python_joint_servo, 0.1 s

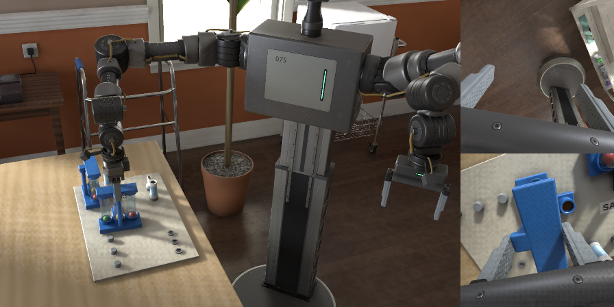R joints 91 59 -111 97 -70 -2 -3, 476 -461 150, 0 0 -100, -77 -64 0, 63. L joints -42 137 38 108 -66 27 145, 489 392 378, 0 0 -100, 0 -100 0, 110. Torso joints 901. Base. Camera 1552 353 1091, -79 -32 -52, -39 92 4
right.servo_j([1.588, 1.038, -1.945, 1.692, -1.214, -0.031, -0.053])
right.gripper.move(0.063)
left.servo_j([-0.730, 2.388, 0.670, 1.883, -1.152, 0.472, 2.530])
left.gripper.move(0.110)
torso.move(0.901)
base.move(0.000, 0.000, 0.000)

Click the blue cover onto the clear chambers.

right.servo_j([1.572, 1.034, -1.946, 1.681, -1.198, -0.038, -0.060])
right.gripper.move(0.055)
